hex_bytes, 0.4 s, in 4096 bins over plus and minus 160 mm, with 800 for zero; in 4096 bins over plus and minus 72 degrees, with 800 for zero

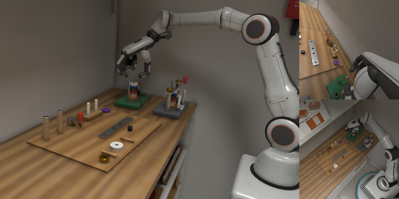R -51 275 1125, 0 100 0, -97 0 -23, 25, tips 23 33 155, 24 99 156, 9 60 101, -14 57 88, -31 56 78. Base. Camera 1276, 3 31 95, 100 -9 0

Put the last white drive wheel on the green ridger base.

CA19468688047FE89FCF58008008008008008007F380C80F8017F883880280C830800800800
